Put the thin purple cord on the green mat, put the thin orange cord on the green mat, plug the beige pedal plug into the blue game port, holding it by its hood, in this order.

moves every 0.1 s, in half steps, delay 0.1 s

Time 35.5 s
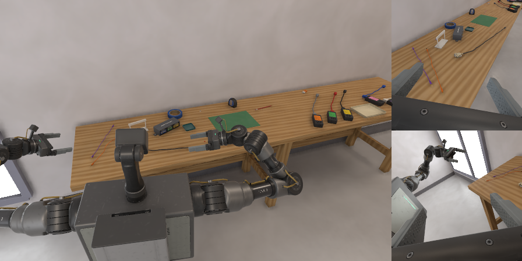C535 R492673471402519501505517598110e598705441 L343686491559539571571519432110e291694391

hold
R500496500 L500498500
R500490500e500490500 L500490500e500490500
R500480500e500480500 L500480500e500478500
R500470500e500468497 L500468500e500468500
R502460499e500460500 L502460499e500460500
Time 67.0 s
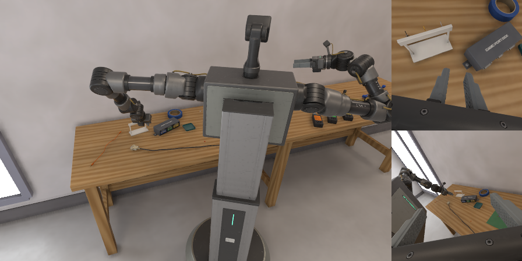C535 R622613555408519534537518591110e711645491 L418723582504580560600500495026e397616508

L389516452494486500500
L387518454493484501500
L389518455493484501500
L387520454493484501500e500504494
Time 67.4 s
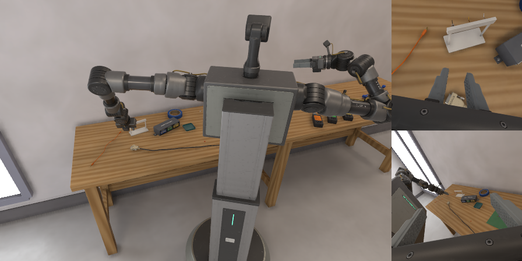C535 R622613555408519534537517591110e711645490 L395726573499582557600499503029e398613503

L389520452494484500500e499514498
L389522452494484500503e498518504
L399520458494486500500e496524514
L408518463493488501500e498524513
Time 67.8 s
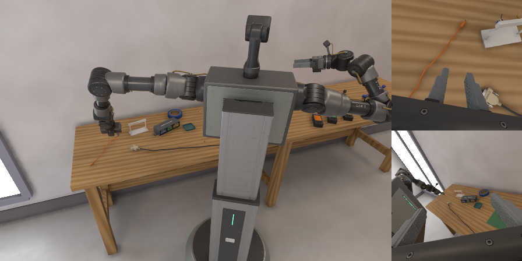C535 R622613555408519534537517591110e712645491 L373730563493584553599499514029e397615503

L433514473496492501500e499520514
L456508482e499516508
L479504491498498501500
L492502496498498501500
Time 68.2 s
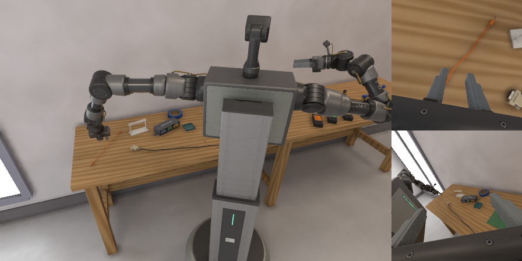C535 R622613555408519534537517591110e712645491 L359733557490586550598499520032e397619505

hold
hold
hold
hold
L502498499
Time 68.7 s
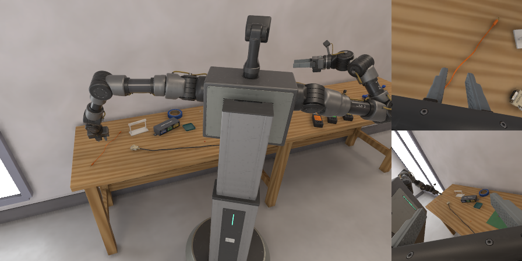C535 R622613555408519534537517591110e712645491 L358733557490586550598500520032e397620505

hold
hold
L502500499
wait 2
L498502501
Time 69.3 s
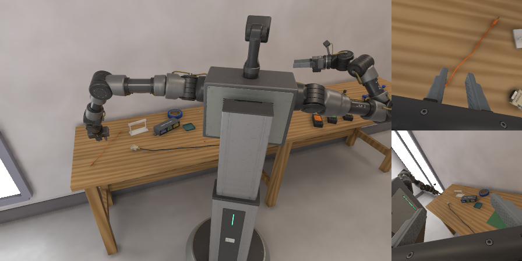C535 R622613555408519534537518591110e712645491 L358733557489586550598500521032e397620505

L499518511
L498534523500502500500e498528554
L497546531500504500500e505542598
L499552530500506500500
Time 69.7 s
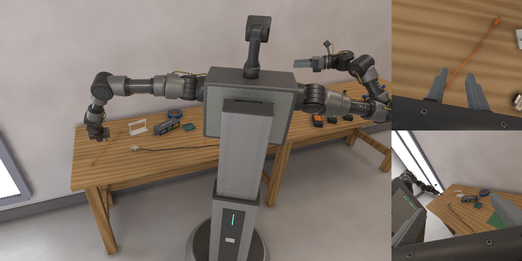C535 R622613555408519534537517591110e712645491 L358737559490586550598500520032e397622510

L504554526
L506548516500502500500
L501536507
L498530501e510544518
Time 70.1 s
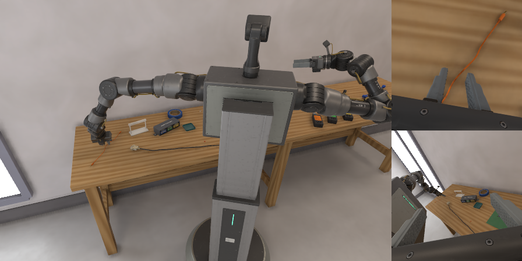C535 R622613556408519534537518591110e712645490 L358747564491586550599500517032e400634528

L498526501e508536509
L501518502
hold
L500500500
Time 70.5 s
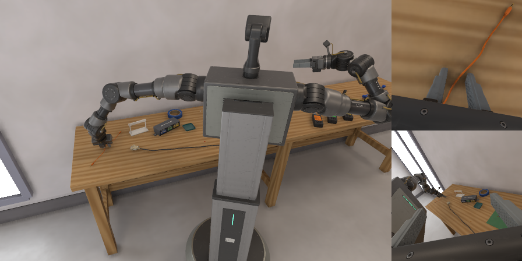C535 R622613555408519534537518591110e712645491 L358752564491586550599500517032e401641531

L499498498500500500469
hold
L500500500
hold
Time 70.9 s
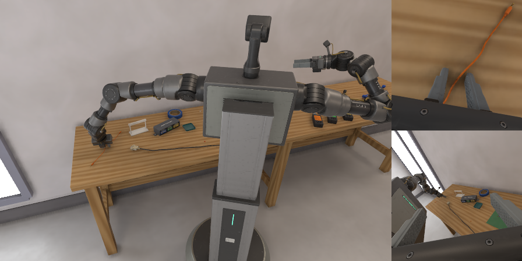C535 R622613555408519534537517591110e712645491 L358751564491586550599500517022e401641531

hold
hold
hold
hold
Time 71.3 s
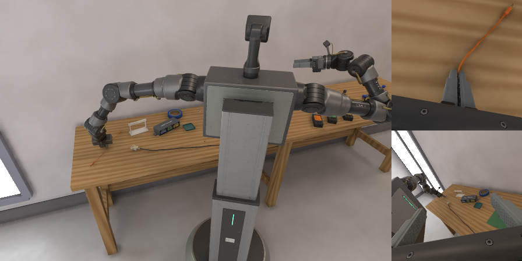C535 R622613555408519534537518591110e712645491 L358751564491586550599500517002e401641531

hold
hold
hold
L500474503
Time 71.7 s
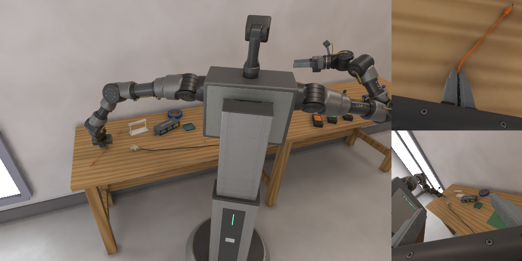C535 R622613555408519534537518591110e712645491 L358751564491586550599500517002e401641531

L502448506
Re502500499 L505418509502500499500e479400444
L509400514503502500500e484394435
L507384520e492386438
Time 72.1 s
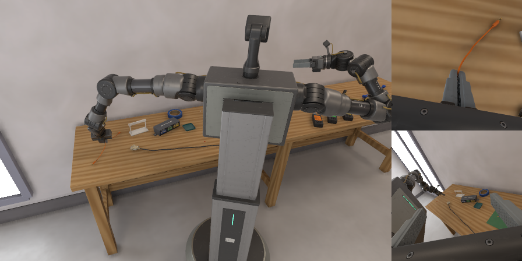C535 R622613555408519534537518591110e712645491 L358741565491586550598500518002e399630525

L509382526503502500500
L510390528503502497500
L512392532504502499500
L513394537
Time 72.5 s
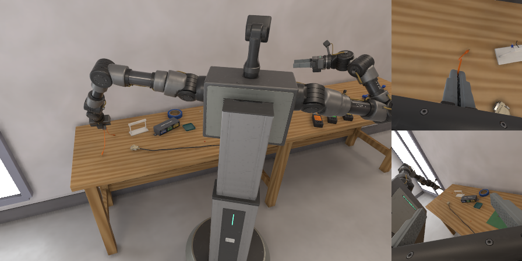C535 R622613555408519534537517591110e712644490 L360718570491585552599500516002e398609514

L511392538503500500500
L512394539503500500500
L514398541503502500500
L515408540503502500500
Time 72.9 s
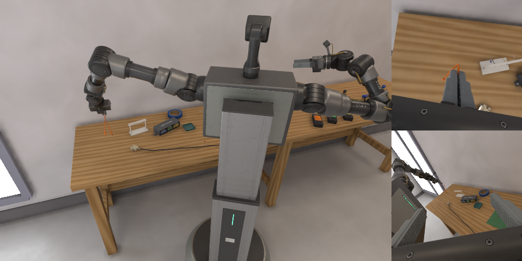C535 R622613555408519534537517591110e712645490 L363697578491584554599500516002e401594509

L511420535
L507444523502500499500
L503466513
L502486506
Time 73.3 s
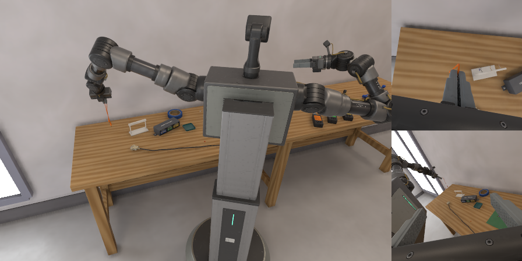C535 R622613555408519534537518591110e712645490 L365682584491583555599500516002e405585508

hold
hold
hold
hold
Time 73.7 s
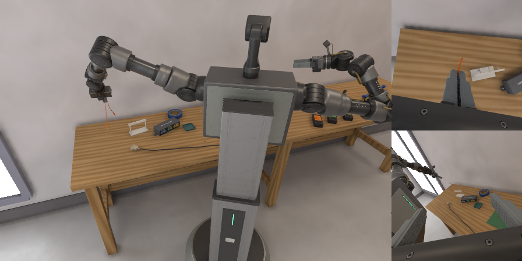C535 R622613555408519534537518591110e712645490 L365681585492583555599500515002e405584508

hold
hold
hold
hold
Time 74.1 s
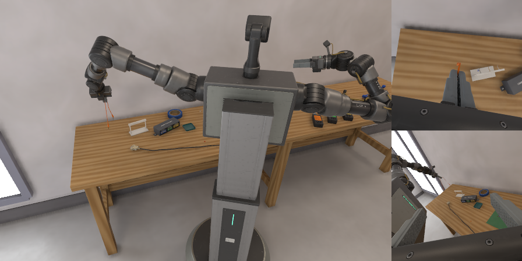C535 R622613555408519534537517591110e712645490 L365681584491583555599500515002e405584508

Le494512484
L500498500e490524469
Le487532463
Le489534465
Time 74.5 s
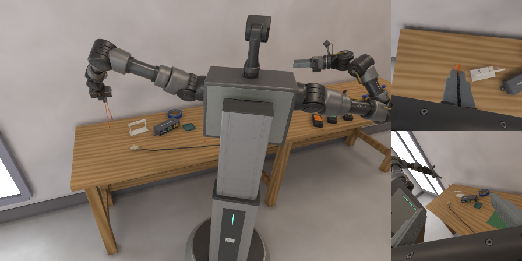C535 R622613555408519534537518591110e712644490 L365681585491583555599500515002e404586505

Le488536468
Le488540471
Le490540472
Le491542474
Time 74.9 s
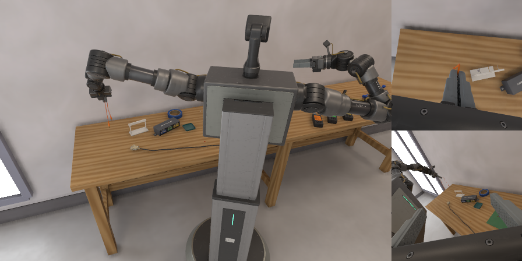C535 R622613555408519534537518591110e712644490 L365681585492583555599500515002e402594499

Le491544477
Re498504504 Le492546481
Le491548484
Le493548485
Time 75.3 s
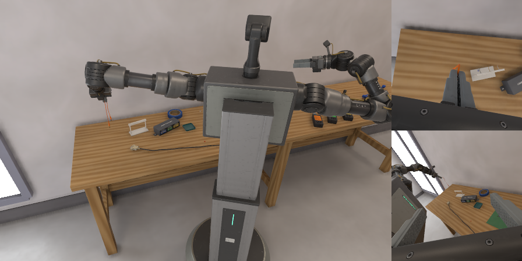C535 R622613555408519534537518591110e711645491 L365681584491583555599500516002e400602494

Le494548487
Le495546491
L500502500e495550494
Le496548498
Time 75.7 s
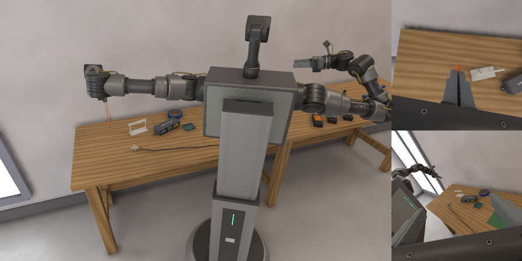C535 R622613555408519534537517591110e711645491 L365681584491583555599500516002e399612492

Le496546498
Le496546501
L516496513500502500500
L539494527501504502500
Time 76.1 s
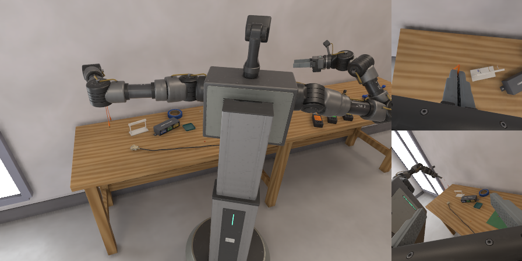C535 R622613555408519534537518591110e711645491 L365681585491583555599500515002e398621491

L567492545503506500500
L587490560503508500500
L600490565504510499500
L604492564504510499500e497510539
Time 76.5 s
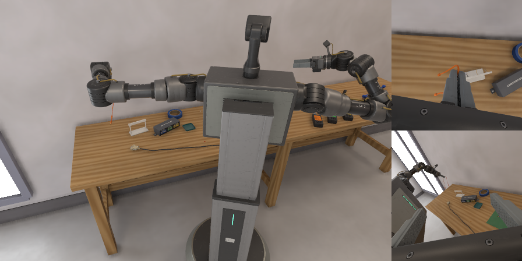C535 R622613555408519534537517591110e711645491 L379680594494582557599500511002e398623495

L606494560503510500500
L607494556503510500500
L609498552502510499500
L612500549502508499500
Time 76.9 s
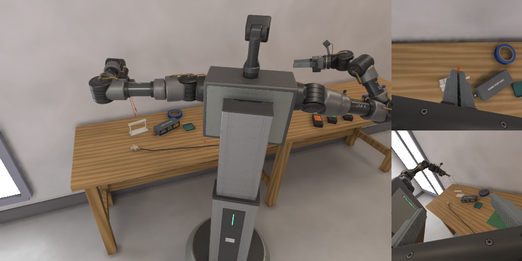C535 R622613555408519534537517591110e711645491 L399679606497581559600500504002e397624503

L613502546500508500500
L614504542500508500500
L612506539499508498500
L616508538499508498500
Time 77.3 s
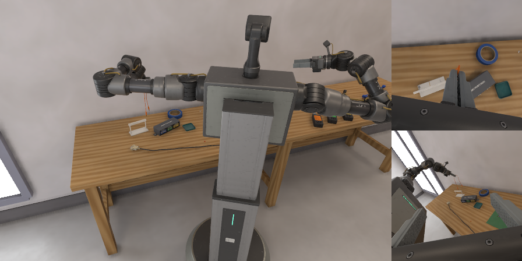C535 R622613555408519534537518591110e711645491 L422679615500581559600500499002e397623516

L616508535500508500500
L615510531500508500500
L616512525500508500500
L617516521500510500500
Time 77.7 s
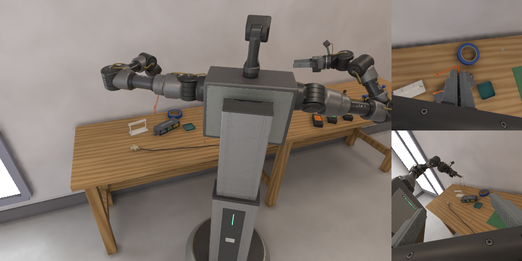C535 R622613555408519534537518591110e711645491 L445681622504581559600500494002e400623534

L618518515e547498602
L618520513500504500500e554492607
L616522507
L619526501497502500500
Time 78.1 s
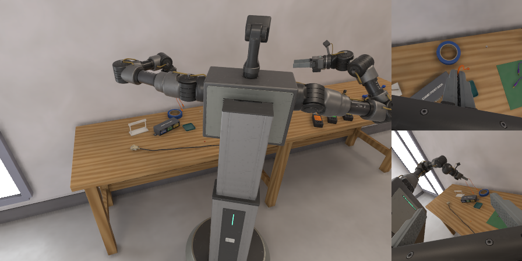C535 R622613555408519534537517591110e711645491 L468685626506581559599500490002e409623554

L618530497e589496608
L617532493e600484609
L615532487e616466606
L613532485498500501500e634450599
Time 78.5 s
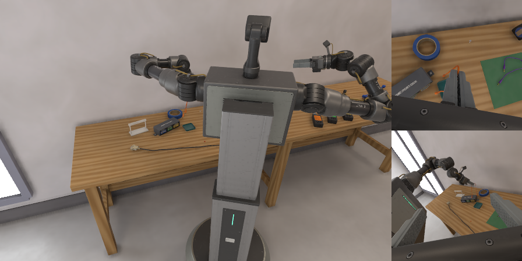C535 R622613555408519534537518591110e711645491 L492691625507581558599500489002e425622576

L612532484e650446590
L612532484e658450576
L613534485497500500500e657474561
L612536487e657486546
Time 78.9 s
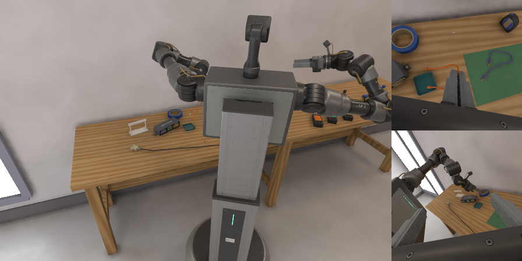C535 R622613555408519534537517591110e711645491 L514698622506582557599500489002e454612595

L607538490497498500500e648498532
L602540497e633514521
L598542504497496500500e613532512
L596542511497496500500e599538505
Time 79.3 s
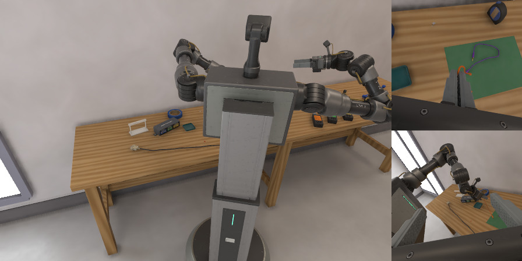C535 R622613555408519534537518591110e711645491 L536706621505583556600500490002e483612602

L595542514497496500500e597538499
L597540515497496500500
L597540515
L597542515499498498500
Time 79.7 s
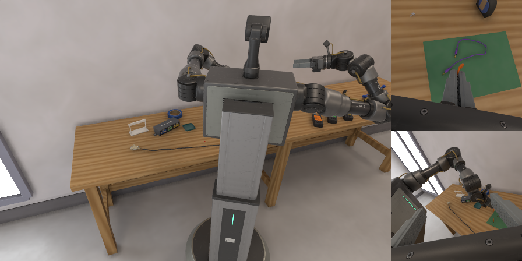C535 R622613555408519534537517591110e711645491 L555714625503584554600501494002e503619603

L593550513499498498500
L587556513499498498500
L581564512497498500500
L575570515
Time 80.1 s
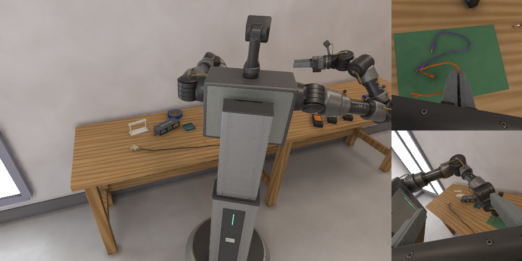C535 R622613555408519534537517591110e711645491 L573724627502585553600500496002e520629599

L563570512500498500500
L550568510
L542566506e534566466
L534568506e527572464
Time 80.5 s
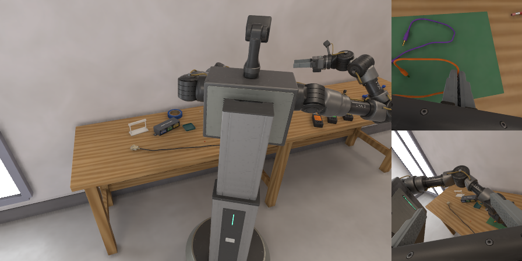C535 R622613555408519534537518591110e711645491 L585738630501585552600501497002e533642592

L525560505e521564466
L519548504e512554471
L511528504
hold
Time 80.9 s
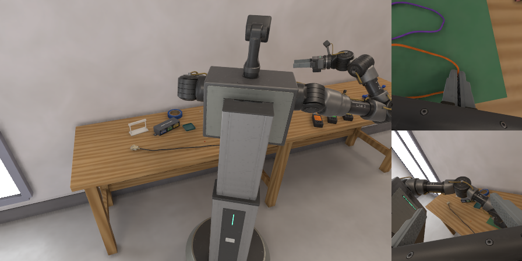C535 R622613555408519534537518591110e711645491 L591749631501585552600500497002e538654585

L498502501
hold
hold
hold
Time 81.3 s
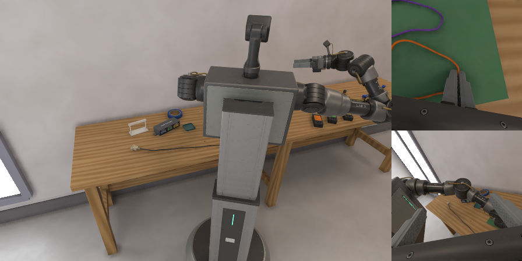C535 R622613555408519534537518591110e711645491 L591750631501585553600500497002e539656584

hold
L498500501
hold
hold
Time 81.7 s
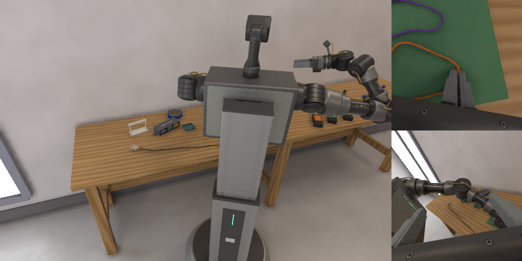C535 R622613555408519534537518591110e711645491 L591750631501585553600500497002e539656584

L497500500
hold
hold
hold
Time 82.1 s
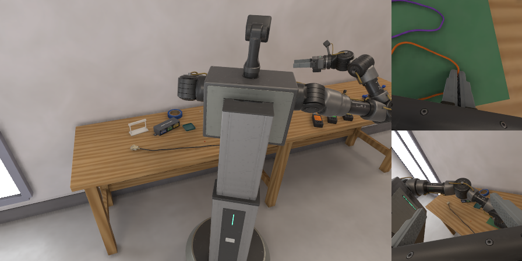C535 R622613555408519534537518591110e711645491 L590750631501585553600500497002e538656584

hold
hold
hold
hold
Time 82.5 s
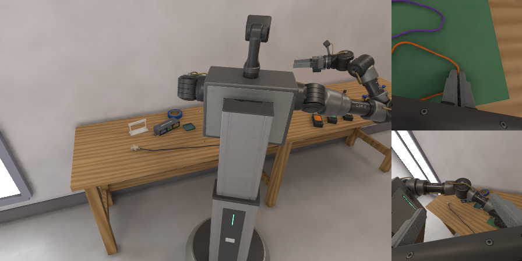C535 R622613555408519534537518591110e711645491 L590750631501585553600500497002e538656584

hold
hold
hold
hold
